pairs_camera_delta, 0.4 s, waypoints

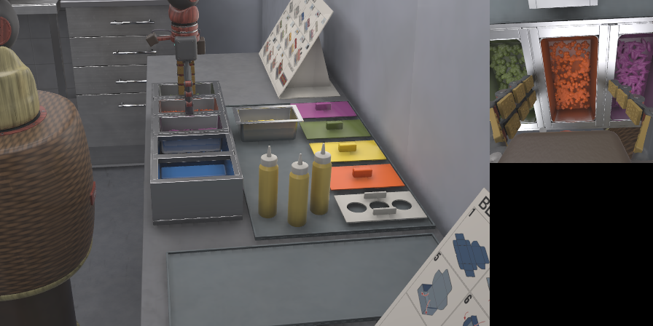R -144 -157 1644, 0 88 47, 12 47 -87, 118. Base. Camera 749, 1 -88 -47

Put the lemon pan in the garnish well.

position x=+15 y=-27 z=-12 | base forward=+0 left=+0 turn_left=+0.0
